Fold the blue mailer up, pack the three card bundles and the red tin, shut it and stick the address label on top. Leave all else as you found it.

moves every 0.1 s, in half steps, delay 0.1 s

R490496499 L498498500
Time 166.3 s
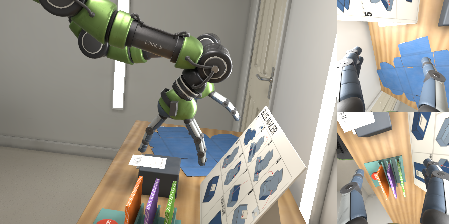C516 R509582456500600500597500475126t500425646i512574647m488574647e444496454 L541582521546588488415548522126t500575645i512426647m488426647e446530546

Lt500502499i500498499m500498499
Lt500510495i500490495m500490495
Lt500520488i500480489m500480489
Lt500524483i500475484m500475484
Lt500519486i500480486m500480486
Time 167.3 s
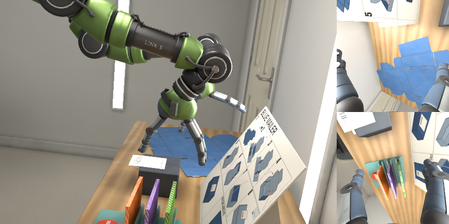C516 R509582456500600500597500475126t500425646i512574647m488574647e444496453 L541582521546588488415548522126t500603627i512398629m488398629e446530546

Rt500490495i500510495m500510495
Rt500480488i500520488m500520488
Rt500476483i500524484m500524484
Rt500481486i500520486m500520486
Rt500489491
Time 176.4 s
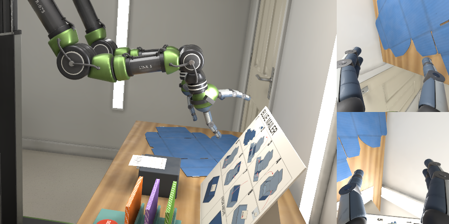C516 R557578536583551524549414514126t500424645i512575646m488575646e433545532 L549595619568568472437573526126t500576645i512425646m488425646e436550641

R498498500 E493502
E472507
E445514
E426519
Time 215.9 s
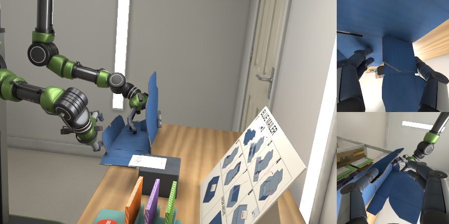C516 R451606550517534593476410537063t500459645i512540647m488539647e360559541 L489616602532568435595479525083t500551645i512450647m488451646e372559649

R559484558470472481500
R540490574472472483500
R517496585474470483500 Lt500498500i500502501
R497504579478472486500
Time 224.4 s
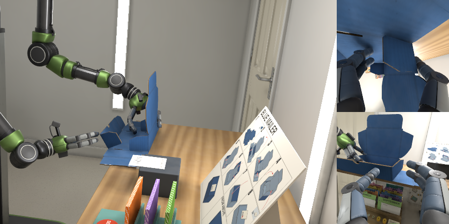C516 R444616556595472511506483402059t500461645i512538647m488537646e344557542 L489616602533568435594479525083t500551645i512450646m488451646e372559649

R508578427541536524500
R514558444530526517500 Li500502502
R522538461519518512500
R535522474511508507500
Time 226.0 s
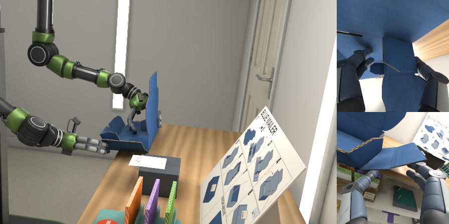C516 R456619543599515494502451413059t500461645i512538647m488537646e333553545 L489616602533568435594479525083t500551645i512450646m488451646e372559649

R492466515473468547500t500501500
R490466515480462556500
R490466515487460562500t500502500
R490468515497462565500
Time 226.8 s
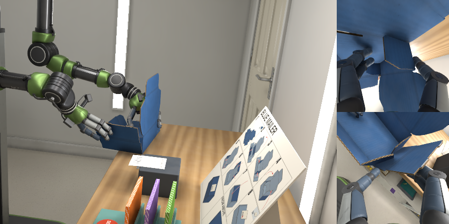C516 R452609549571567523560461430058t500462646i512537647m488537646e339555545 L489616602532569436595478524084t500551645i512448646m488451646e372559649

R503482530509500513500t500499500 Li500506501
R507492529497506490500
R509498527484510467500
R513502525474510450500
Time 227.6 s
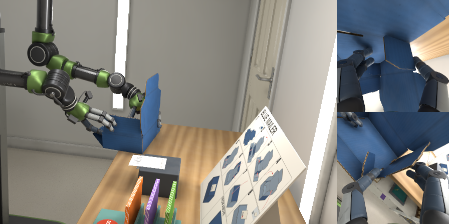C516 R456606556586549511544436437058t500463645i512538647m488537646e332553538 L489616602532569436595478524084t500551645i512449646m488451646e372559649

R515488523444470484500t500498500
R515488525438462503500t500498500 Li500508501
R517490526433460515500
R517498526430458524500
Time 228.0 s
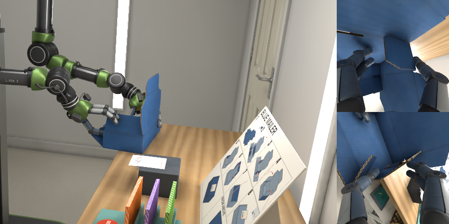C516 R458604560588545511546417469059t500461645i512538647m488537646e332553531 L489616602532569436595478524084t500551645i512449646m488451646e372559649

R515510527431458530500 Li500508502
R513520525437460533500i500498500
R510528521450464536500 Lt500497501
R509530513458470537500 Li500509501
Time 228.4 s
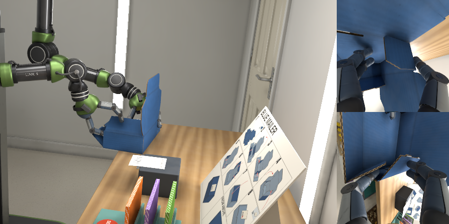C516 R460606564577562511561422512060t500461645i512538647m488537646e345557530 L489616602532569436595478524084t500552645i512449647m488451646e372559649

R508530503462472540500 Li500509501
R506526495458474537500 Lt500498500i500505501m500501500
R505522489449474530500t500499501i500497500 Lt500496500i500504500m500504500
R504518483439472515500 Lt500493500i500505500m500506500
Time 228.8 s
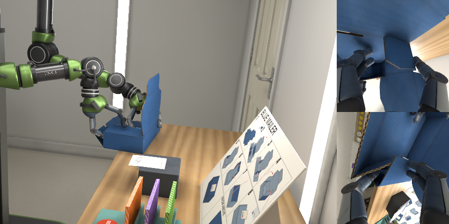C516 R461610565562579505571441538059t500462645i512539647m488537646e359559534 L489616602533569435594478524084t500551646i512449647m488451646e372559649

R508514481433466497500i500495500
R512512481440460482500t500498500i500497500
R518516478449454471500i500501500m500497500 Lt500496499
R518516478465456470500t500495500m500496500
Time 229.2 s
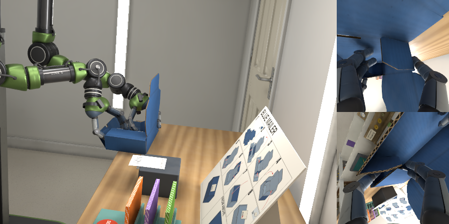C516 R463612562564576490560458568057t500464646i512536647m488540646e364560536 L489616602533569436594477525077t500548646i512451646m488456646e372559649

R516514484479460470500t500498500 Lt500499499
R511510491490470479500m500499500 Lt500499500i500502500
Rt500501500 Lm500499500
R502502500499492494500 Lt500499500
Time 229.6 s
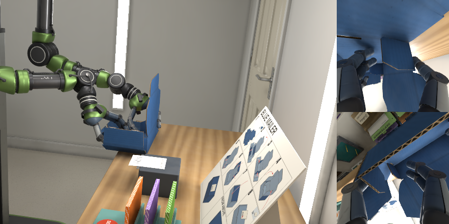C516 R466613560576564496538460583059t500461646i512537647m488537646e358559532 L489616602533569436594477524077t500549645i512452646m488457646e372559649

Li500500501
hold
hold
R485490494t500504500i500496500m500496500 Lt500499501
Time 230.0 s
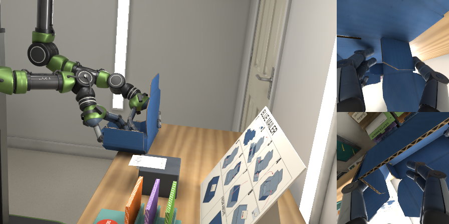C516 R466614560577563498536460584059t500461646i512537647m488537646e357559531 L489616602533569436594477524078t500549645i512452646m488456646e372559649

R469478489t500504499i500497500m500497500
R456470485t500511498i500491499m500492499
R450466485502502500500t500519495i500486497m500486497 Lt500499500
R452470485508506501500t500503500i500498500m500498500
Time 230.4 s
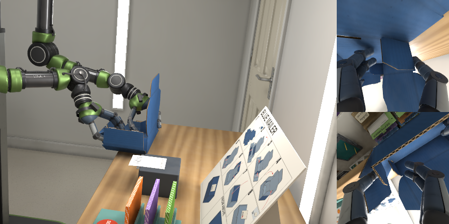C516 R461610558577563498536459584047t500468645i512532646m488532646e353558529 L489616602533569436594477524078t500549646i512452646m488456646e372559649

R456476483515512504500t500494502i500503501m500503501
R453480477529522511500m500507502
R449482471542532514500t500494501
R444488464550542519500
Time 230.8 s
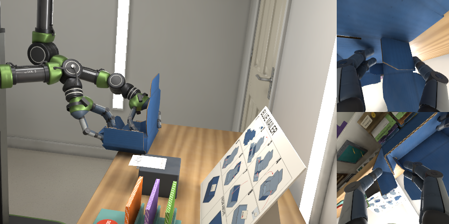C516 R453606555575566498544452576048t500467646i512531647m488532646e347557525 L489616602533569436594477524078t500550645i512452646m488456646e372559649

R441496458555548522500i500501500
R449510453555554524500
R457524452553558526500
R469536451551562529500
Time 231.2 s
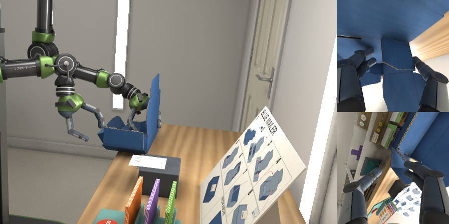C516 R444606548566575500568440543050t500466645i512532647m488533647e338555527 L489616602533569436594477524078t500550645i512452646m488456646e372559649

R479544452551562529500
R491548457551560527500
R504550463551558525500
R517550472551552525500
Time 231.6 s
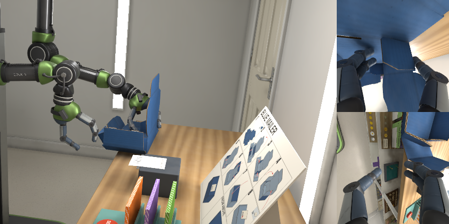C516 R440614540554584503584446498050t500466645i512532647m488533647e338555536 L489616602533569436594477524078t500550645i512452646m488456646e372559649

R530546483551546523500
R540538496556542518500
R545532505562538515500
R542522514567538509500
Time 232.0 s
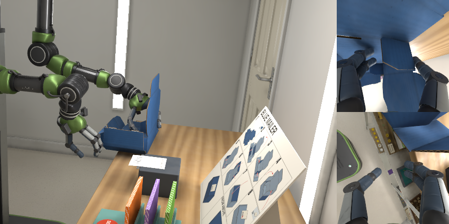C516 R445622538545588517585463461050t500466645i512532647m488533647e349558541 L489616602533569436594477524078t500550645i512452646m488456646e372559649

R534512516571536502500
R522504518574536498500
R512496519574536494500
R504492518574536492500
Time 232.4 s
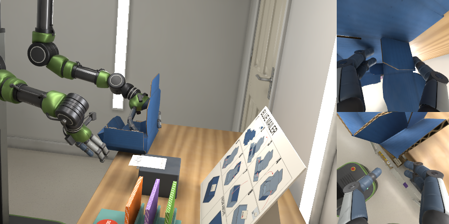C516 R451624541549577541574488434050t500466645i512532647m488533647e359559541 L489616602533569436594477524079t500550645i512452646m488456646e372559649

R500488518570534492500
R498488514558528494500
R497490510542520495500
R497494506526510497500
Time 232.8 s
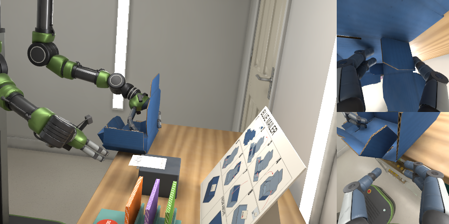C516 R451622545561556556560513421050t500466645i512532647m488533647e360559542 L489616602533569436594477524079t500550645i512452646m488456646e372559649

hold
hold
hold
hold
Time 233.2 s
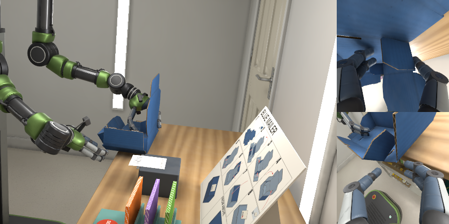C516 R451621545563551559558519421050t500466645i512532647m488533647e361559542 L489616602533569436594477524079t500550645i512452646m488456646e372559649

R498500502502502502500
R496498504
R499494508492496503500
R501486512478488504500
R502480518458488507500
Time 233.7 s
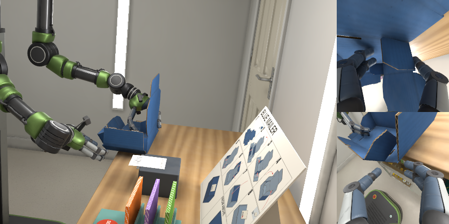C516 R451621546562552558558518421050t500466645i512532647m488533647e360559542 L489616602533569436594477524079t500550645i512452646m488456646e372559649

R500476520443492508500
R497474525434502507500
R495474527436510505500
R497476528442518502500
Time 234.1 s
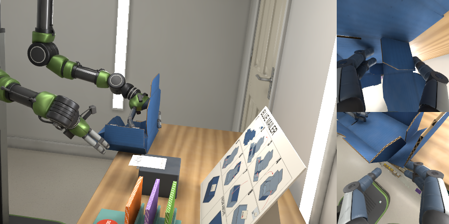C516 R451618549557571540561496421050t500466645i512533647m488533647e353558544 L489616602533569436594477524079t500550645i512452646m488456646e372559649

R503478530447522498500
R515480529455516493500
R525482525461506490500
R534486520466492488500
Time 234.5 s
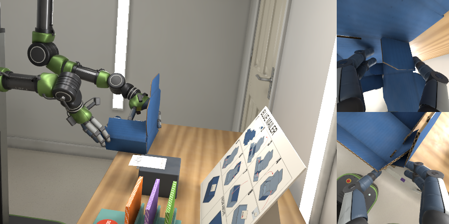C516 R452614553561579511552471420050t500466645i512533647m488533647e342556541 L489616602533569436594477524078t500550645i512452646m488456646e372559649

R536488516468482483500
R527492511472480483500i500499500
R515492508476480484500t500501500
hold
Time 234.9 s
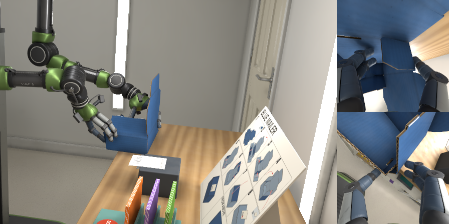C516 R457613555567575502555453431051t500465645i512533647m488533647e344557536 L489616602533569436594477524078t500550645i512452646m488456646e372559649

R502498504493492495500
hold
Rt500502500
Ri500498499
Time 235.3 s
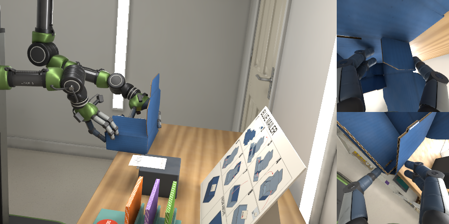C516 R457612556569572502557448436051t500465645i512533647m488533647e343557536 L489616602533569436594477524079t500550645i512452646m488456646e372559649

hold
R502502502502498498500
R506502503505492493500t500502500i500498500
R507502505503488488500
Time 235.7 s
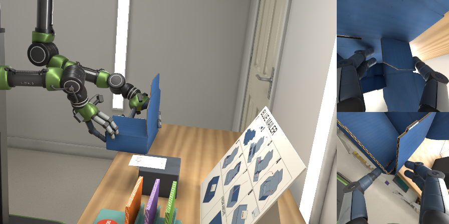C516 R457612556569572503557448436050t500466645i512533646m488533647e343557536 L489616602533569436594477524079t500550645i512452646m488456646e372559649

R505498508494484479500
R501496510479478470500i500498500
R498494514464470466500
R498492516455460471500
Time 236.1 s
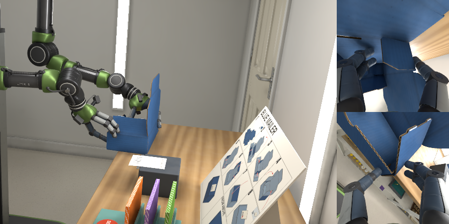C516 R458611557577563506556437446050t500466645i512533646m488533647e341556535 L489616602533569436594477524079t500550645i512452646m488456646e372559649

R502494518450452485500
R506496517448446504500
R512500517448444522500
R514502515448446536500i500497500
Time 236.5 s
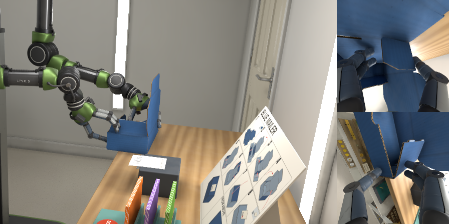C516 R458610560580560511561423482050t500466646i512533646m488533647e340556532 L489616602533569436594477524079t500550645i512452646m488456646e372559649

R513506513446448542500
R511506509452454541500
R509508505460466537500
R504506502473480527500
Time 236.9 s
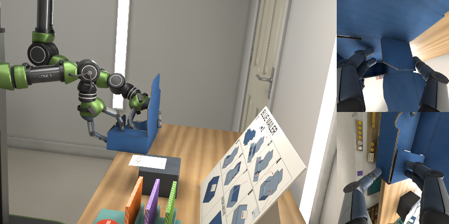C516 R460611562561578512575438522049t500466646i512532646m488533647e355559534 L489616602533569436594477524079t500550645i512452646m488456646e372559649

R502504500484490518500
Rm500499500
Ri500500501
Rm500498500
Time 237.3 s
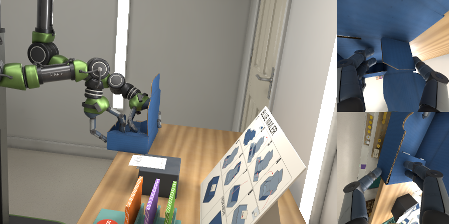C516 R460611563554584508578447532049t500466646i512531646m488534647e363560536 L489616602533569436594477524079t500550645i512452646m488456646e372559649

Ri500501500
R498504498498500502500t500497500i500505500m500502500
R495508494490496501500t500496500i500507500m500503500
R489510491480490500500t500495500i500505500m500504500
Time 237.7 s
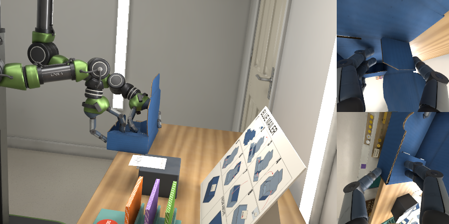C516 R460611562553584507579448533052t500465646i512533647m488535647e363560536 L489616602533569436594477524079t500550645i512452646m488456646e372559649

R487510487463482496500t500496500
R484508484449476493500t500498500
R490504483442472486500
R496502484444470480500t500501500i500497499
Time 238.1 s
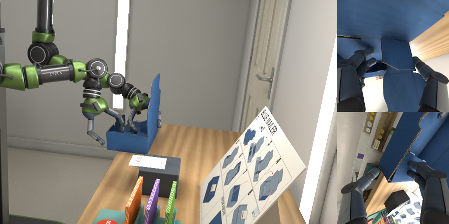C516 R459612560556583495573454551062t500461646i512541647m488539647e363560536 L489616602533569436594477524079t500550645i512452646m488456646e372559649

R504502485453470475500i500495499m500499500
R513502489463470474500i500494499
R521506490478474478500i500493499m500499500
R527510493486478483500i500493500
